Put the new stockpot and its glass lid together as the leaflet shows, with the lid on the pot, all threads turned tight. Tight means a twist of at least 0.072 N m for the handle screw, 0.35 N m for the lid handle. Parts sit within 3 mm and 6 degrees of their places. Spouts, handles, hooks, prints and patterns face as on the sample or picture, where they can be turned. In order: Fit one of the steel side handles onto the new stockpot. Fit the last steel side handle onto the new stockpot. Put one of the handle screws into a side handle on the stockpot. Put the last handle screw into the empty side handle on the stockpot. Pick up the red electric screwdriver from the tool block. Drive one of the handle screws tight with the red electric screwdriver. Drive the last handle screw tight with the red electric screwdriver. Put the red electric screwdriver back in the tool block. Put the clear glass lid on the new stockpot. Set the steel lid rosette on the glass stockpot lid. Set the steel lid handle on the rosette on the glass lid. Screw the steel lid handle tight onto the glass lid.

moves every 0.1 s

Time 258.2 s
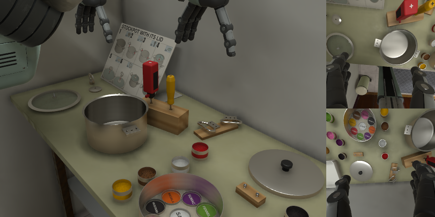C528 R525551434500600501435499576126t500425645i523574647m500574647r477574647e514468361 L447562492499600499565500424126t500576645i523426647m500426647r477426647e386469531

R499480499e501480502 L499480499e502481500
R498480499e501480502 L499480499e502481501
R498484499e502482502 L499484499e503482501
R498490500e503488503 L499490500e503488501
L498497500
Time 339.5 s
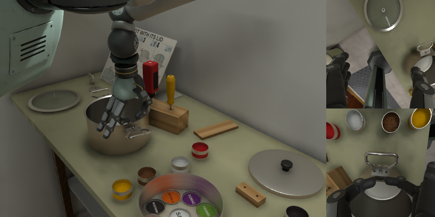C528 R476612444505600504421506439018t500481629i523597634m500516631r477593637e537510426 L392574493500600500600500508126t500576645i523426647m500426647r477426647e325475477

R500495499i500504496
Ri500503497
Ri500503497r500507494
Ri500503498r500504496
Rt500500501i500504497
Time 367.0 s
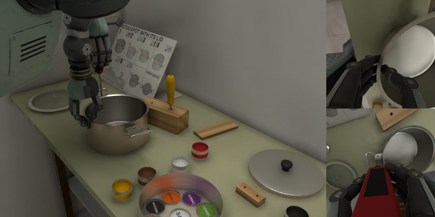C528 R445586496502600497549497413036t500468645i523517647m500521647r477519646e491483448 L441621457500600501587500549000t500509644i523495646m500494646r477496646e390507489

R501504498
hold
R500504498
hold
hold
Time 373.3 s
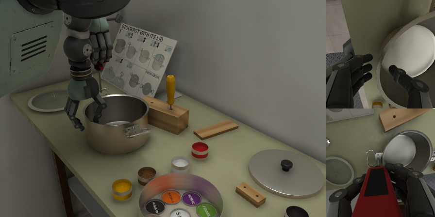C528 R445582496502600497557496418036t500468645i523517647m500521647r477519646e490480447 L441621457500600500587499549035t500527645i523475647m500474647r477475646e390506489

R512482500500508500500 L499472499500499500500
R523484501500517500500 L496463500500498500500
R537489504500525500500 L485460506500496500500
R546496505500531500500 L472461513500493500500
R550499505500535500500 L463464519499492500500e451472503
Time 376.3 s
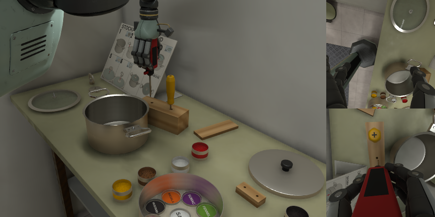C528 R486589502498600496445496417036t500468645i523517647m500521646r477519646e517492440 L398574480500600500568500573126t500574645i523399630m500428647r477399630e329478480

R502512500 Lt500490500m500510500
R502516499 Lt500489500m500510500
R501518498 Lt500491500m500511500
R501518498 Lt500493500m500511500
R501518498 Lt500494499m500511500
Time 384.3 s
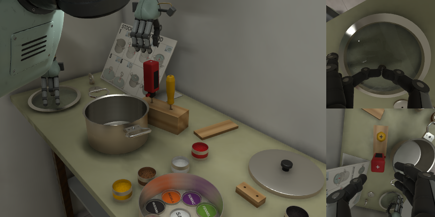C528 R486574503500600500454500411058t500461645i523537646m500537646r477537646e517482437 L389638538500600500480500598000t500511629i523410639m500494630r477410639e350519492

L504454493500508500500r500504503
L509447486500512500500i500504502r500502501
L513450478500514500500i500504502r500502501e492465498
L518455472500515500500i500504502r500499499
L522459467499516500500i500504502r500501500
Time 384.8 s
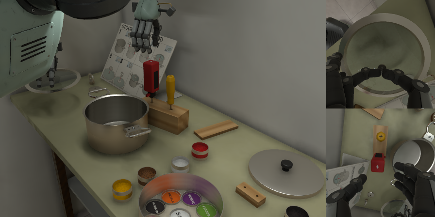C528 R486574502500600500454500411058t500461645i523537646m500537646r477537646e517482437 L394612529501600501502499600000t500511629i523416643m500494630r477417643e343501490

L524467463499517501500
L526474460500517500500i500503501r500503501
L528483457500516500500i500503501r500503501
L529491454499516500500m500522482r500504502
L531496453499516500500
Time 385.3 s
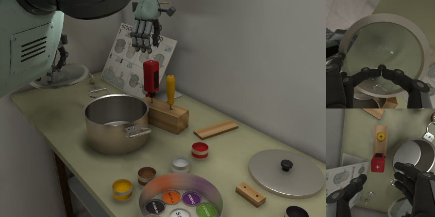C528 R486574502500600500454500411058t500461645i523537646m500537646r477537646e517482437 L408600508500600500532500595000t500511629i523421645m500494630r477420644e345493490

L532498451499517500500e528495504
L530498453500516500500
L530498453500516500500
L531498452500516500500
L530498454500516500500
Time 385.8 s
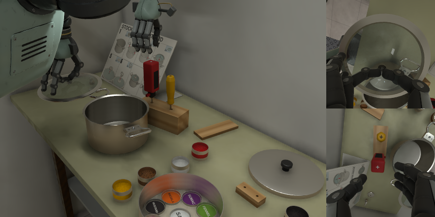C528 R487574502500600500454500411058t500461645i523537646m500537646r477537646e517482437 L424600482500600500559500580000t500511629i523421645m500494630r477421645e361492492

L527498457500515500500
L523499463499512500500
L516499472499509500500
L510498483500506500500e515497498
L504498492
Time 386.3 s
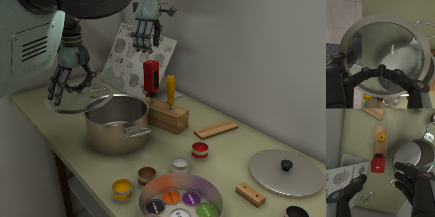C528 R487574502500600500454500411058t500461645i523537646m500537646r477537646e517482437 L435600465500600500575500566000t500511629i523421645m500494630r477421645e377492491

hold
hold
hold
hold
hold
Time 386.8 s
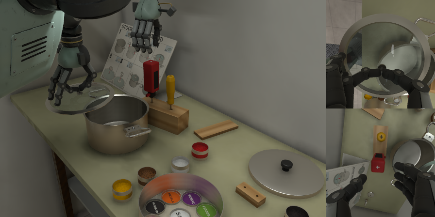C528 R487574502500600500454500411058t500461645i523537646m500537646r477537646e517482437 L435600465500600500575500566000t500511629i523421645m500494630r477421645e377492490

B501501496
B504505484
B508510468
B513516453
B516519442
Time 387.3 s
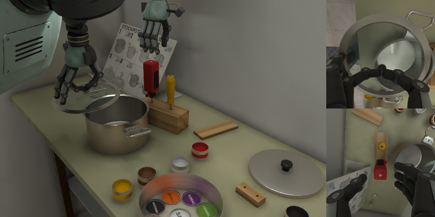C528 R493574500500600500448500414058t500461645i523537646m500537646r477537646e520482432 L440600466500600500579500561000t500511629i523421645m500494630r477421645e385492497

B518521434
B518521433
B518521435
B516518442
B513514452
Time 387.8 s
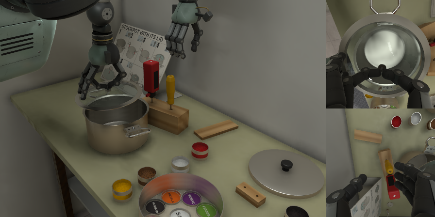C528 R518574490500600500428500431058t500461645i523537646m500537646r477537646e526482418 L457600471500600500592500538000t500511629i523421645m500494630r477421645e410492513

B508510466
B504505484
hold
hold
hold
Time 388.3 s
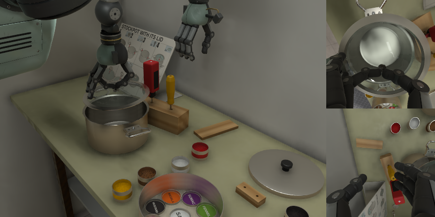C528 R523574485500600500424500435058t500461645i523537646m500537646r477537646e527482413 L461600470500600500595500532000t500511629i523421645m500494630r477421645e418492516

hold
hold
hold
hold
hold
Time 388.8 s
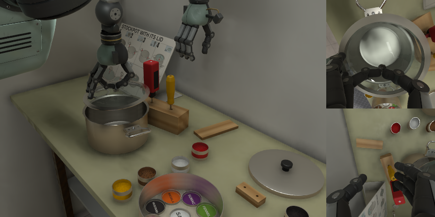C528 R523574486500600500424500435058t500461645i523537646m500537646r477537646e527482414 L462600471500600500595500532000t500511629i523421645m500494630r477421645e418492516

L498501498500500501500
L498506498500500502500
L498512497500500503500
L498515497501500504500
L498516498501500504500
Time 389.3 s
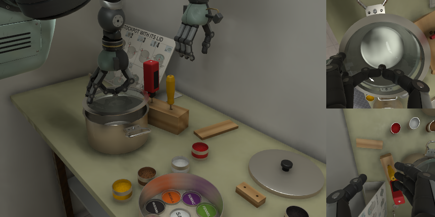C528 R523574486500600500424500435058t500461645i523537646m500537646r477537646e527482414 L461604470496600500595504532000t500511629i523421645m500494630r477421645e421496515

L498514499
L498511499
L498508499
L499503499
hold
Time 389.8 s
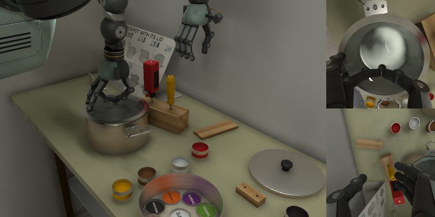C528 R523574486500600500424500435058t500461645i523537646m500537646r477537646e527482414 L460612470493600501594506532000t500511629i523421645m500494630r477421645e423500514

hold
hold
L499499500
L499500500
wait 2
Lt500493496m500512492
Lt500499500m500501500
L499499499t500501500m500500501
L499497499m500499500
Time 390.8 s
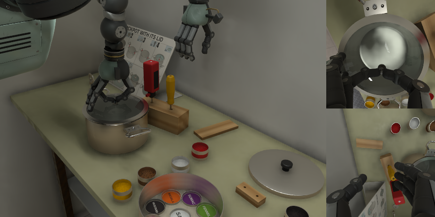C528 R523574486500600500424500435058t500461645i523537646m500537646r477537646e527482414 L461611470493600501594506532002t500513629i523421645m500493631r477421645e423500514

L499494499t500501499
L498488500t500501499m500499499
L496472506500498500500t500505499i500498499m500495498r500498499
L493462514500495500500t500508500i500488493m500490499r500488493
L486474530500492499500t500511500i500484491m500488500r500486492e467480516
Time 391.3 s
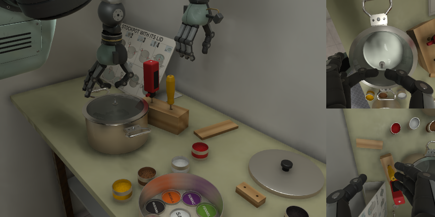C528 R523574485500600500424500435058t500461645i523537646m500537646r477537646e527482414 L459599474494600500593506537014t500518628i523416642m500487630r477416642e418493516

L480493544500491499500t500512502i500484490m500487501r500485490
L477504552499490499500t500512502i500487491m500488501r500487491
L478509551500490499500t500513502i500491493m500488500r500489492
L478510550500490500500t500513506i500494495m500488504
L478509549501491500500t500510507m500489506
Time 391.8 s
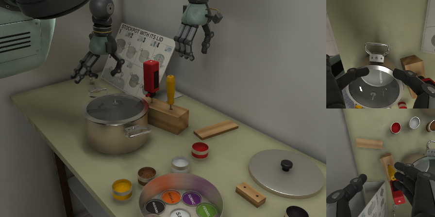C528 R523574486500600500424500435058t500461645i523537646m500537646r477537646e527482414 L448603502495600498584505554048t500535632i523399630m500469633r477398630e395493526

L478509550501490499500t500505505r500499499e466504508
L478510550501490499500t500502502i500499499m500496503
L478510550501490499500
L478510548501490499500e471517505
L478511550501490499500
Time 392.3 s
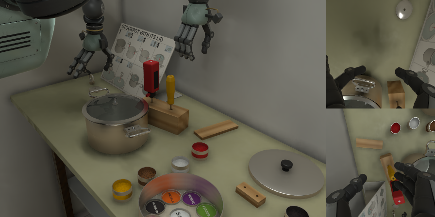C528 R523574486500600500424500435058t500461645i523537646m500537646r477537646e527482414 L436609530497600498573503569058t500538636i523398629m500463637r477398630e376497530

L478513549501490499500
L480516547501490499500
L481519545501491499500
L481522545502491499500e496523501
L481524543502490499500
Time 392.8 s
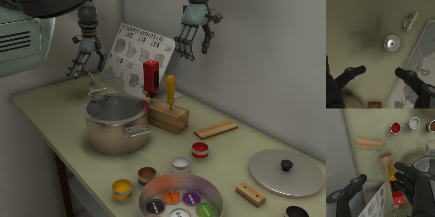C528 R523574486500600500424500435058t500461645i523537646m500537646r477537646e527482414 L426620556499600499559501581058t500538636i523398629m500463637r477398629e369506531

L484527535501490499500
L488528527501491500500
L493524515501494500500
L498516506501497499500
L500507501501498499500
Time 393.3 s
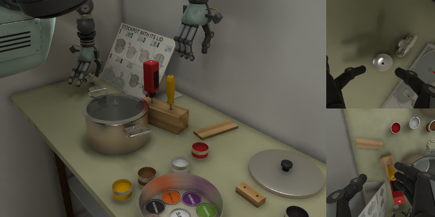C528 R523574486500600500424500435058t500461645i523537646m500537646r477537646e527482413 L421633567500600499549501587058t500538636i523398629m500463637r477398629e373516530

L500501499501499500500
hold
hold
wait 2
L500498498
L500497498
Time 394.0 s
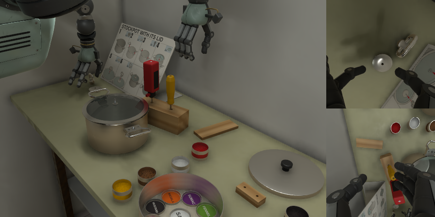C528 R523574486500600500424500435058t500461645i523537646m500537646r477537646e527482414 L421633567500600500548500587058t500538636i523398629m500463637r477398629e373516530

hold
hold
L500499498
hold
L501501498
L502504498
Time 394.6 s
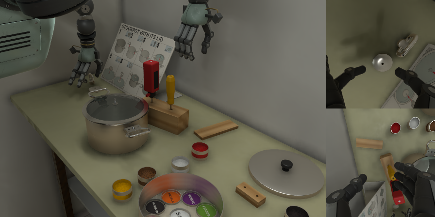C528 R523574486500600500424500435058t500461645i523537646m500537646r477537646e527482414 L422633567500600500548500587058t500538636i523398629m500463637r477398629e373516530

L504508498
L506512498
L507516498
L505518498
L503516498
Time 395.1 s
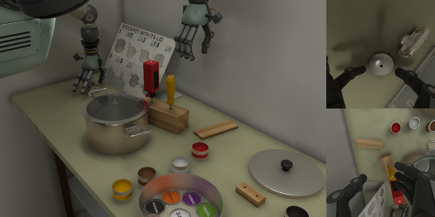C528 R523574486500600500424500435058t500461645i523537646m500537646r477537646e527482414 L424642567500600500548500588058t500538636i523398629m500463637r477398629e378522529

L501513498501500500500
L500508498
L500503499
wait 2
Lt500501500
L499500498t500497495m500504495
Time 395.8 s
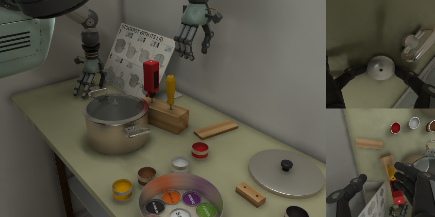C528 R523574486500600500424500435058t500461645i523537646m500537646r477537646e527482414 L425645567500600500548500588057t500538635i523398629m500463637r477398629e380525529

L499501499t500495494m500505494
L499502499m500505494
L499501499m500505497
L499501498t500500501m500501500
Lt500500504i500502502m500506500r500502502
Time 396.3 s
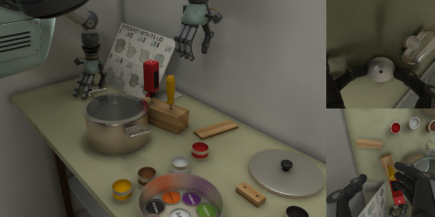C528 R523574486500600500424500435058t500461645i523537646m500537646r477537646e527482414 L424646567500600500548500588049t500534629i523398629m500468631r477398629e380525529

Li500504504m500505500r500504503
Lt500497501i500505504m500506498
L500502499i500505504r500503503
Lr500505504
L500501498i500504503r500505504
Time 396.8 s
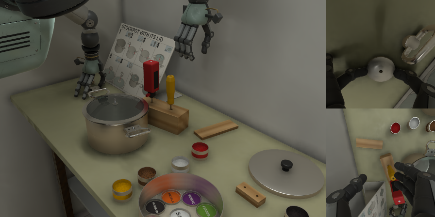C528 R523574486500600500424500435058t500461645i523537646m500537646r477537646e527482414 L424646567500600501548499588049t500534631i523403634m500468631r477402633e380525529

L499500498r500503502
L499499498
L500497498i500503502r500503502
L500494498
L499491499t500496498m500506498r500503502
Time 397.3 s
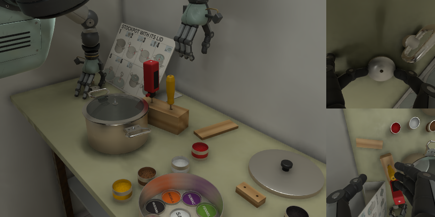C528 R523574486500600500424500435058t500461645i523537646m500537646r477537646e527482414 L425645567500600500548500587048t500535632i523406636m500469631r477405635e380525529

L499489499t500495498i500502501m500507499r500503502
L500487498t500494497i500503502m500508498r500504503
L501488498i500504503m500509498r500504503
Lt500493497i500504503m500510497r500505503
Li500505503m500511497
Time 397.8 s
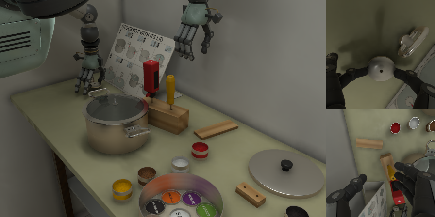C528 R523574486500600500424500435058t500461645i523537646m500537646r477537646e527482414 L425640567500600500548500587048t500535631i523410639m500469631r477410639e378521529

Lt500492497m500512496r500504502
Lt500491497i500504502m500513496r500504502
L499495498500501500500i500504502m500514495r500505503
L500489497t500490496i500505503m500515495r500505503
L501479496500505500500i500505503r500505503
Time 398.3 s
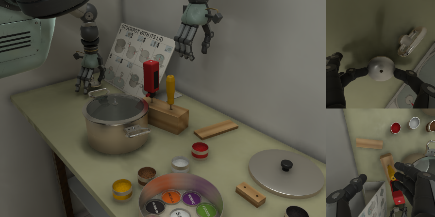C528 R523574486500600500424500435058t500461645i523537646m500537646r477537646e527482414 L424638567500600500549500587048t500535631i523417642m500469631r477417643e377520530

L502470492500510500500e495480503
L504465486500514500500e493476503
L506465478500517500500e492475502
L509468469500519500500i500501500r500502500
L512473463499519501500
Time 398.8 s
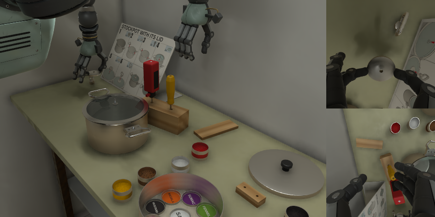C528 R523574486500600500424500435058t500461645i523537646m500537646r477537646e527482413 L427623560501600501568499573048t500534631i523420645m500469631r477420645e371508531

L514477460499518501500
L514479459500518500500i500501500
L514480458500519500500
L514482457499519500500
L514485457499518501500
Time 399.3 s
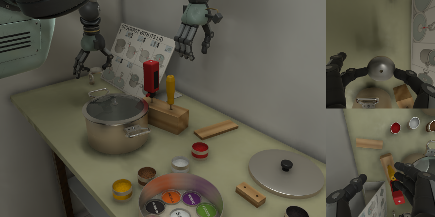C528 R523574486500600500424500435058t500461645i523537646m500537646r477537646e527482414 L434611536500600500591499541048t500534631i523422645m500469631r477422645e371501530

L515487457500518500500e517491499
L515489456500518500500e521490498
L514490455499518500500
L514491455499519501500
L515490456500519500500
